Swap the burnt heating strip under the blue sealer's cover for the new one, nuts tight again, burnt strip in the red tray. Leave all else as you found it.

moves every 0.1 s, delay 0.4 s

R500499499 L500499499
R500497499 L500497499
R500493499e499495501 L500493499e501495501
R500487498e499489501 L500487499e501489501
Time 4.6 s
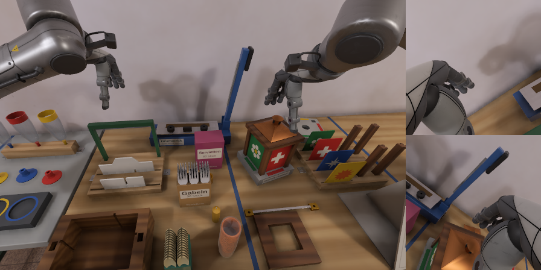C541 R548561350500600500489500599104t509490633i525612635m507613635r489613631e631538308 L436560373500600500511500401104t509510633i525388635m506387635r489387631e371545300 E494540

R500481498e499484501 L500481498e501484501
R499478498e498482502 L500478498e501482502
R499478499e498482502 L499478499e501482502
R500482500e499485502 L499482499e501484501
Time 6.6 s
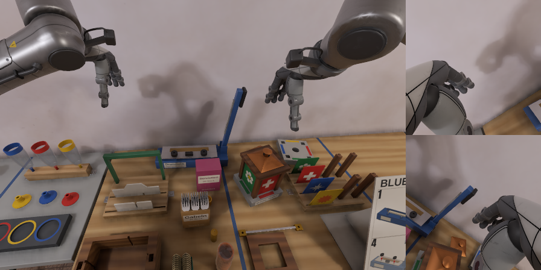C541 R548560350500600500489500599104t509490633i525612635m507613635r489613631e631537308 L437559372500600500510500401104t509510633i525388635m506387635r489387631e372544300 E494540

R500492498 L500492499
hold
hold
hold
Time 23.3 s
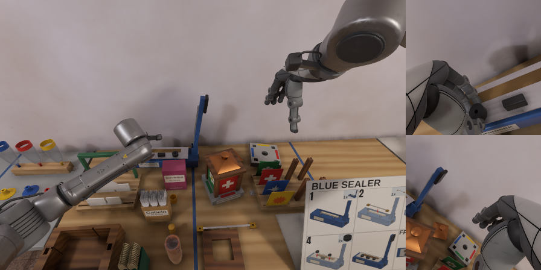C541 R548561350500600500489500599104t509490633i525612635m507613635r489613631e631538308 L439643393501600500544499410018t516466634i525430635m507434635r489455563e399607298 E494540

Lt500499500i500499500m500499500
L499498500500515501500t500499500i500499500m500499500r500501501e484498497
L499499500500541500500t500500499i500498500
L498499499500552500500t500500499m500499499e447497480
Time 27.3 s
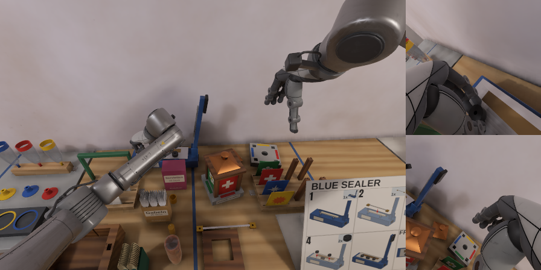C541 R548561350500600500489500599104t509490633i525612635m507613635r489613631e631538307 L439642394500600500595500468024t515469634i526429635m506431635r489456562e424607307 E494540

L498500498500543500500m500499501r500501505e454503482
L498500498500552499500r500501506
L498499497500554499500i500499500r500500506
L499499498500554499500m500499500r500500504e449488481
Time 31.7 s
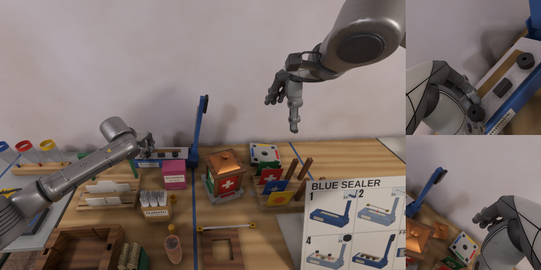C541 R548561350500600500489500599104t509490633i525612635m507613635r489613631e631538307 L439643393498600499457498410029t515472634i525427635m507426635r489456567e383594295 E494540

L502496500499551499500t500497500m500502500r500500501
L503496499499541498500t501494500m500505500
L502497498499523499500t501491500m500508500
L500498498500491500500t502490500m500510500
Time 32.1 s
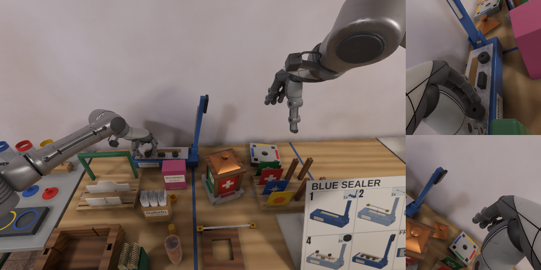C541 R548561350500600500489500599104t509490633i525612635m507613635r489613631e631538307 L438643394498600500406499465031t515473634i525425636m507426635r489457570e387582305 E494540

L499499498500463501500t500498499i500503499m500501499
L498499497500450500500t500491497i500506499m500501498r500500498
L499499496500448499500t501486494i499508498m500505496r500500497
L501499497501449499500t501483493i499510497m500510495r500500497
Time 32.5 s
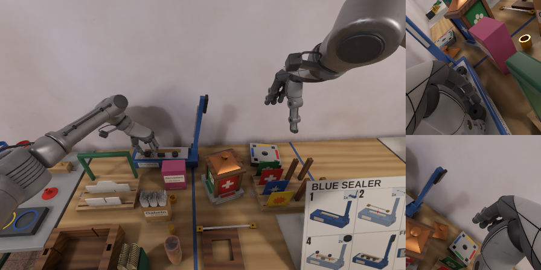C541 R548561350500600500489500599104t509490633i525612635m507613635r489613631e631538307 L439643394499600500400499495022t516467635i525426636m507432636r489457571e394580311 E494540

L503498498501449499500t501485494r500500497
L503498498502448499500t501483494i499511497m499511496r500500497
L503498499502447500500t501483495i499510498r500500497
L502497499502446500500t501482494m500509497r500499497
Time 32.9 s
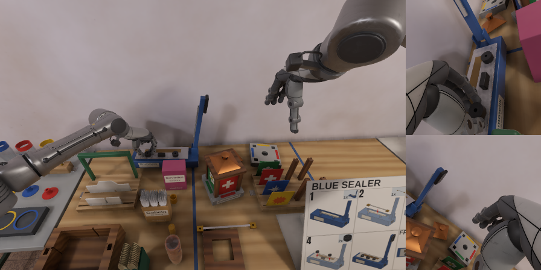C541 R548561350500600500489500599104t509490633i525612635m507613635r489613631e631538307 L438643394499600499430498429018t516464633i525428635m507431635r489457568e381585299 E494540

L502498500501446500500t501482494r500499497
L502498500501446500500t501481494r500499497
L502498501501445501500t501481494
L501498501500445501500t501480494i498508498r500499498
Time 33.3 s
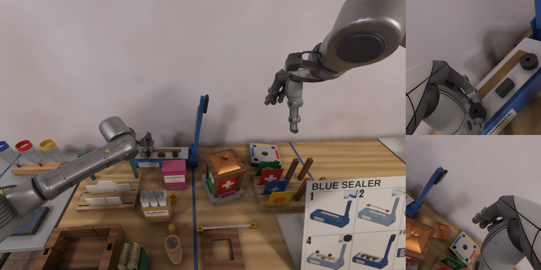C541 R548561350500600500489500599104t509490633i525612635m507613635r489613631e631538307 L439643393500600499499499400018t516465633i526430635m506433635r489456564e387598295 E494540

L501498501500447501500t501483494i499506498m499506497e558501525
L501498501500457502500t500492498i500502499m500502499r500499500
L501498500500471502500t500499500i500499500m500499500r500501501
L500498500500484501500t500500499i500499500
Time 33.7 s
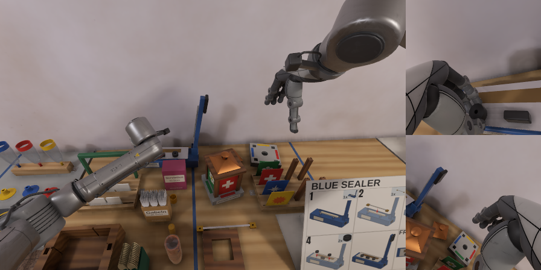C541 R548561350500600500489500599104t509490633i525612635m507613635r489613631e631538308 L439643394501600500570499429018t516467634i526431635m507434634r489455561e407607302 E494540

Lt500500499i500499500m500499500
Lt500500499i500499500
Lt500501500i500497500m500498500
L500498499501501500500t500502500i500497500m500496500
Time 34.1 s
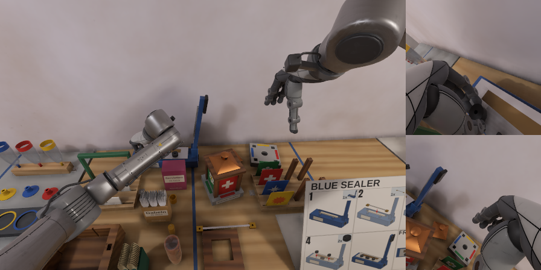C541 R548561350500600500489500599104t509490633i525612635m507613635r489613631e631538307 L439643393500600499595499467021t515468634i526429635m507432635r489455562e421606308 E494540

L499499499501517500500t500502500i500499500
L498499499500538500500t500502500m500497500r500500502e459502486
L498499498500550500500r500501504
L498499498500554499500i500499500m500499500r500501506
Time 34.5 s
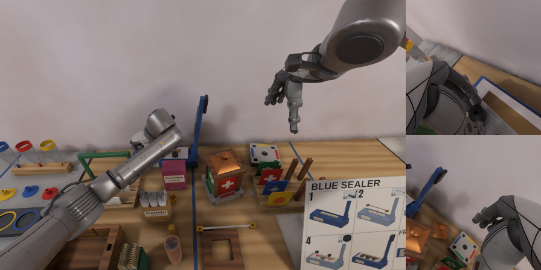C541 R548561350500600500489500599104t509490633i525612635m507613635r489613631e631538307 L439642394500600500595500468026t515470634i526427635m507429635r489455562e421606308 E494540

L499500498500554499500m500499500r500501506e448487481
L499499499500554499500t500501500r500500505
L499499499500554499500t500501501
L499498499500554498500
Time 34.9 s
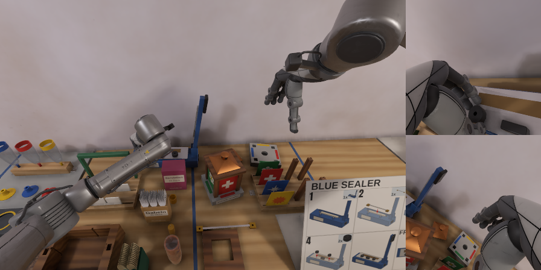C541 R548561350500600500489500599104t509490633i525612635m507613635r489613631e631538307 L439642394499600500556500417029t515472634i526427635m507427635r489456566e402605300 E494540

L498498499500554498500r500500501
L498498499500553498500
L498498500500552499500
L498497501500551499500
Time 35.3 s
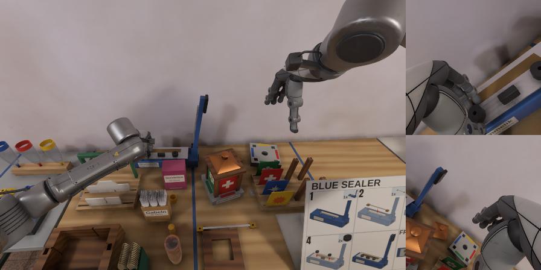C541 R548561350500600500489500599104t509490633i525612635m507613635r489613631e631538307 L440643394499600499480499402031t515473634i526426635m507426635r489457571e385596296 E494540

L500497501500551498500
L501497500499552498500t500498500i500499501
L502497499499544498500t501495500i500503501m500503501
L503497498500530499500t501492500i500507500m500507500
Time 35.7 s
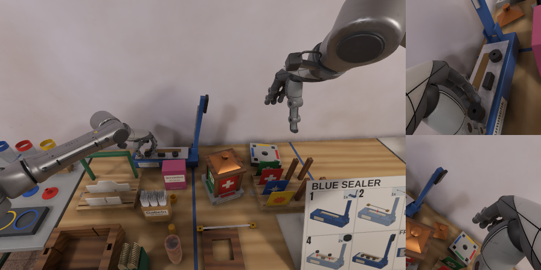C541 R548561350500600500489500599104t509490633i525612635m507613635r489613631e631538307 L438643394498600500418498443031t515473634i526426635m507426635r489457571e383582302 E494540

L501498498500501500500t502490500i500510500m500510500
L499498498499470501500t500500499i500502500m500506500
L498499497500453500500t501493498i499503499m500501499
L498499497501449499500t502485495i498507497m500503497r500500497
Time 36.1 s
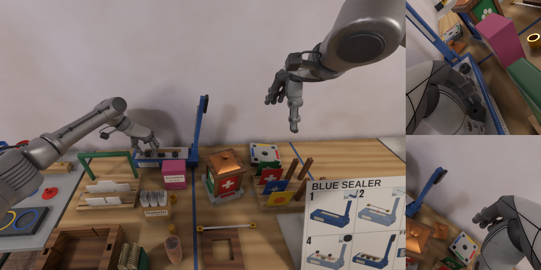C541 R548561350500600500489500599104t509490633i525612635m507613635r489613631e631538307 L439642394500600501400500502022t515468635i526429636m507430636r489457571e396578313 E494540

L500499497501449499500t502478493i498512496m500508495e479520473
L501499498501449499500t502480493m500510495r500500497
L502498499501448499500t502481494r500500497
L502498499502447500500t501481493i497512496m499509496r500500497
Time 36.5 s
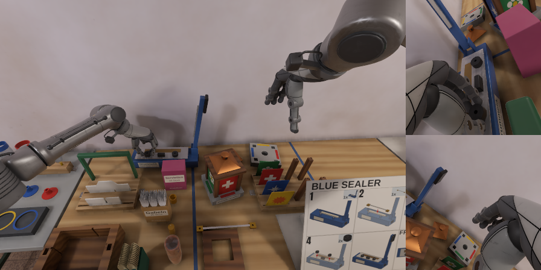C541 R548561350500600500489500599104t509490633i525612635m507613635r489613631e631538307 L439642394499600499415499448020t516466634i526429636m507431636r489457571e383581303 E494540

L502498500502447500500t502481493r500500497
L501498500501446500500t502481493r500499497
L501498500501446501500t502480493m500508497r500499497
L501498501501446501500t502480493r500499497
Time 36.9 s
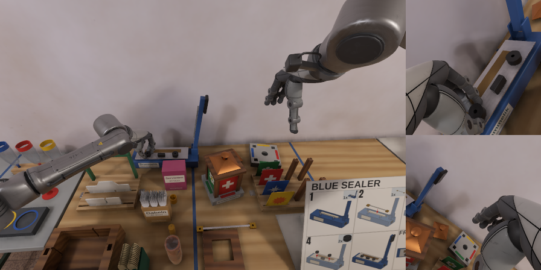C541 R548561350500600500489500599104t509490633i525612635m507613635r489613631e631538307 L439643393500600499483499401018t516465634i526430635m506432635r489457566e383594295 E494540

L500498501500446501500t502480493e551507525
L500498500500446501500t502479493r500499498
L500498500500453502500t501489497i499505499m500503499r500499500
L500498500500466502500t500499500i500499500m500499500r500500501
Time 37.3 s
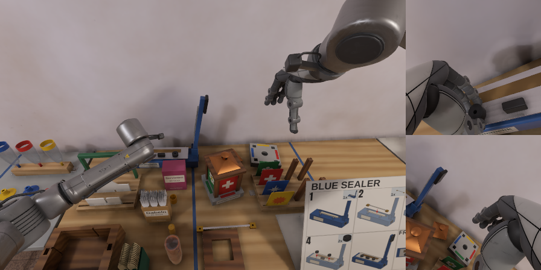C541 R548561350500600500489500599104t509490633i525612635m507613635r489613631e631538307 L439643394501600500550499413018t516466634i526431635m506433634r489455562e399605299 E494540

L500498500500492501500t500501500e510495507
L499498500500524501500i500499500r500501501
L498498499500546501500t500501500m500500499
L498499498500553500500i500499500m500499500e446493480
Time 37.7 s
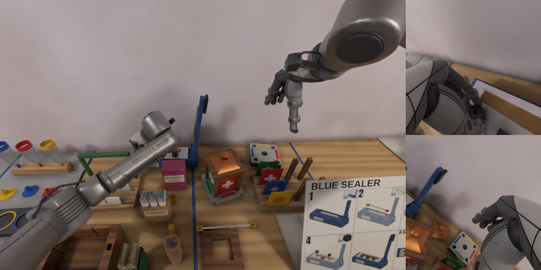C541 R548561350500600500489500599104t509490633i525612635m507613635r489613631e631538307 L439642394501600500592499462020t516467634i526431635m506432635r489455561e418605307 E494540

L498499498500554499500t500502500i500496500m500496500
L498499498500554499500t500502499i500497500m500497500
L499499499500554499500
L499499499500554499500m500499500r500501504e465471493
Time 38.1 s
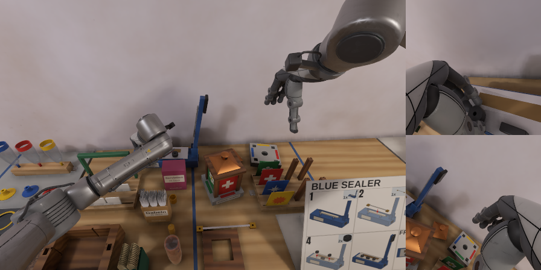C541 R548561350500600500489500599104t509490633i525612635m507613635r489613631e631538307 L440642394499600500560500420024t515470634i526429635m506430634r489455562e403604302 E494540

L498498499500553498500t500501501m501499501r500501506
L498498499500551498500i500499500m501499501r500501506
L498498500500550498500r500500504
L498497501500549499500m500499500r500500503
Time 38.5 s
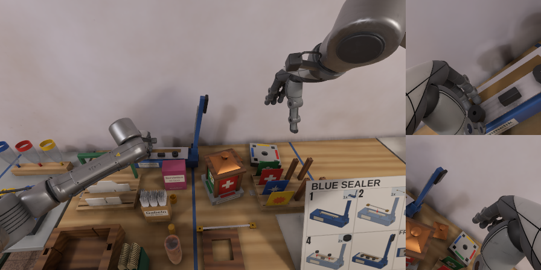C541 R548561350500600500489500599104t509490633i525612635m507613635r489613631e631538307 L440643394498600499485499401029t515472633i526427635m506427634r489456563e385595296 E494540

L499497501500549499500
L500497501500551499500
L502497500499549499500t501496500i500503500m500503500
L503497499499538498500t501493500i500501500m500506500
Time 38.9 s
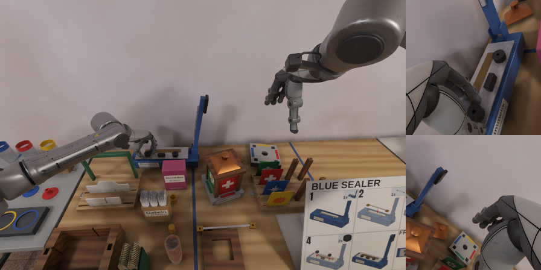C541 R548561350500600500489500599104t509490633i525612635m507613635r489613631e631538307 L439643394498600500423498437031t515473635i526426635m507426635r489457570e381581301 E494540

L502497498499517499500t502490500m500509500
L500498498499485500500t501495500m500507500
L498498497500460501500t500497499i499501500m500501500
L498499496500451500500t501488496i499505499m500504497r500500499
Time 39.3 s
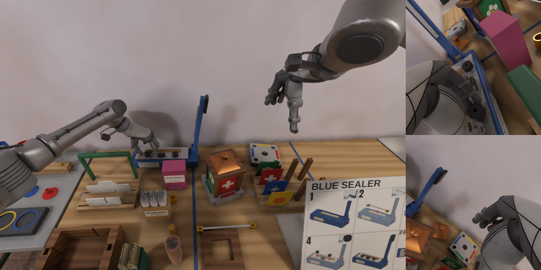C541 R548561350500600500489500599104t509490633i525612635m507613635r489613631e631538307 L439643394500600501400500498025t515469635i526427635m507429635r489457571e396577313 E494540

L500499496501450499500t502482494i499509498m500508496r500500497e471514472
L502499498501449499500t502480493i499511497m499512494e487531474
L503499498501448499500t501481493r500500497
L503499499502447499500t501480493r500500497
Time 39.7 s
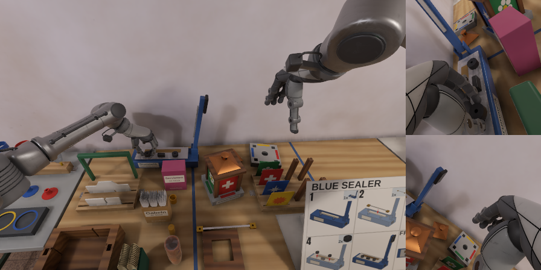C541 R548561350500600500489500599104t509490633i525612635m507613635r489613631e631538307 L439642394499600499410498457020t516465634i526427635m507431636r489457571e385579305 E494540

L503498499502446500500t501480493m500510496r500500497
L502498500501446500500t501480493r500499497
L502498501501446501500t501480493r500499497
L502498501501446501500t501479493r500499497
